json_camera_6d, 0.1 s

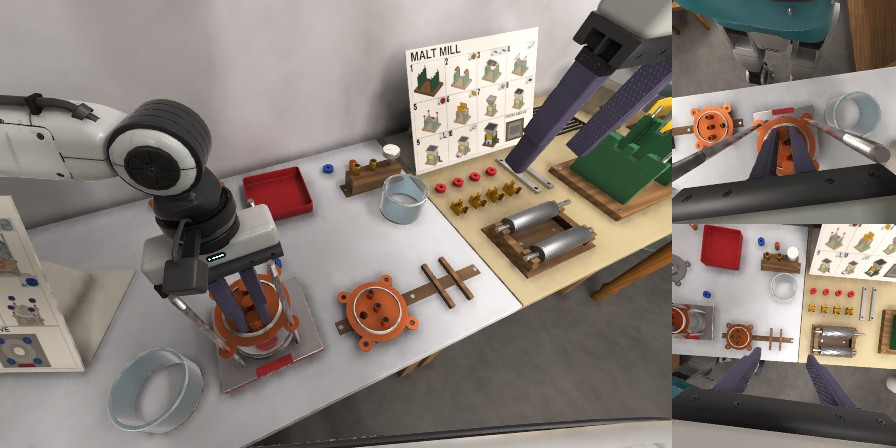R 255 -86 332, -5 52 85, 94 -25 21, 83. L -118 131 398, 7 74 67, -91 32 -25, 20. Base. Head -4 51. Camera 523, 0 -63 -78
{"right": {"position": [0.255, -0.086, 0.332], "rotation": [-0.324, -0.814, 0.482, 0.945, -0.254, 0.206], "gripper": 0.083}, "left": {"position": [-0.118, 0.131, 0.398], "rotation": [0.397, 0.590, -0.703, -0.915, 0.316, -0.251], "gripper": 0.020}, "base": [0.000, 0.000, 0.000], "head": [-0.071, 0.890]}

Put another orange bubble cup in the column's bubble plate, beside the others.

{"right": {"position": [0.255, -0.086, 0.332], "rotation": [-0.324, -0.813, 0.483, 0.945, -0.254, 0.206], "gripper": 0.083}, "left": {"position": [-0.118, 0.132, 0.400], "rotation": [0.399, 0.591, -0.701, -0.914, 0.318, -0.252], "gripper": 0.035}, "base": [0.000, 0.000, 0.000], "head": [-0.071, 0.890]}
